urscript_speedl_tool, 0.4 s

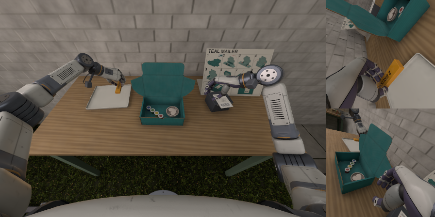R 231 394 415, -33 95 -1, -63 -21 75, 31, tips 15 24 124, 21 69 125, 4 70 125, -12 70 122, -27 72 110. L -282 470 597, -3 91 41, -100 0 -8, 22, tips 15 -28 124, 21 -66 126, 4 -63 125, -12 -59 122, -28 -61 109. Base. Head 0 50. Camera 1366, 0 77 64, 100 0 0

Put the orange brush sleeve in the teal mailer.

speedl(in_tool([0.000, 0.000, 0.000, 0.00, 0.00, 0.00]), a=5) # right
rq_move(173) # right
set_thumb([0.000, 0.000, 0.000]) # right
set_index([0.000, 0.000, 0.000]) # right
set_middle([0.000, 0.000, 0.000]) # right
set_ring([0.000, 0.000, 0.000]) # right
set_little([0.000, 0.000, 0.000]) # right
speedl(in_tool([0.182, -0.078, -0.093, -0.23, -0.01, -0.51]), a=5) # left
rq_move(237) # left
set_thumb([0.000, 0.000, 0.000]) # left
set_index([0.000, 0.000, 0.000]) # left
set_middle([0.000, 0.000, 0.000]) # left
set_ring([0.000, 0.000, 0.000]) # left
set_little([0.000, 0.000, 0.000]) # left
set_base([0.000, 0.000, 0.000])
set_head([0.00, 0.00])
